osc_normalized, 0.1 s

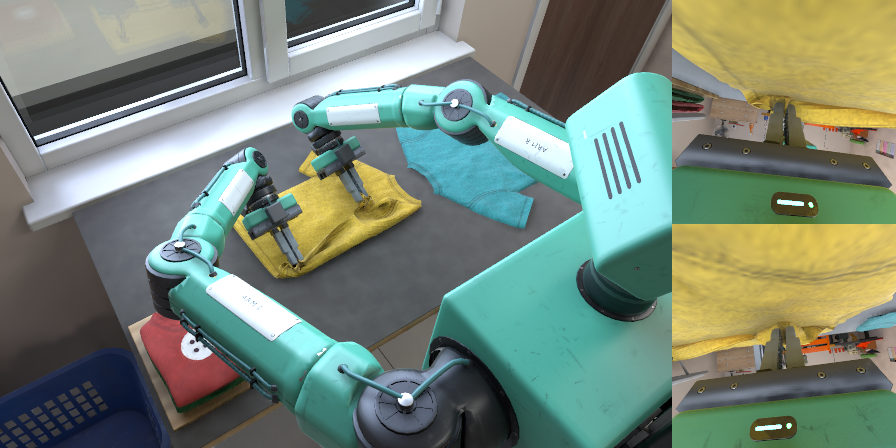R 616 -89 28, -79 -11 -61, 14 -99 -1, 6. L 546 122 27, -85 -4 -53, 4 -100 0, 3. Base. Camera -38 426 921, 53 -36 -77, -55 -83 2

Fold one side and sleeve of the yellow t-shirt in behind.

[0.012, 0.000, -0.003, 0.001, -0.007, -0.001, 0.80, 0.011, 0.001, -0.003, 0.000, 0.000, 0.000, 0.67, 0.000, 0.000, 0.000]
